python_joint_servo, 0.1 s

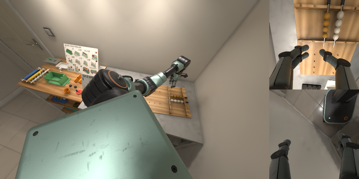R joints -34 6 136 -2 -103 -91, 224 -277 905, -3 -12 -99, -7 99 -12, 126, tips 0 -75 146, 12 74 147, -12 74 147. L joints 40 20 62 16 -103 46, 596 407 981, 0 -1 -100, -56 -83 1, 28, tips 0 23 146, 12 -22 147, -12 -22 147. Torso joints 835. Base. Head 66 52. Camera 83 69 1589, 25 55 -79, 91 -41 0
right.servo_j([-0.600, 0.109, 2.373, -0.026, -1.805, -1.581])
right.gripper.move(0.126)
right.move_thumb(0.000, -0.075, 0.146)
right.move_index(0.012, 0.074, 0.147)
right.move_middle(-0.012, 0.074, 0.147)
left.servo_j([0.699, 0.350, 1.075, 0.279, -1.801, 0.808])
left.gripper.move(0.028)
left.move_thumb(0.000, 0.023, 0.146)
left.move_index(0.012, -0.022, 0.147)
left.move_middle(-0.012, -0.022, 0.147)
torso.move(0.835)
base.move(0.000, 0.000, 0.000)
head.move(1.149, 0.916)

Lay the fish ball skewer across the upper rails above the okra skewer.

left.servo_j([0.709, 0.227, 1.076, 0.142, -1.765, 0.867])
left.move_middle(-0.012, -0.022, 0.146)
head.move(1.146, 0.916)
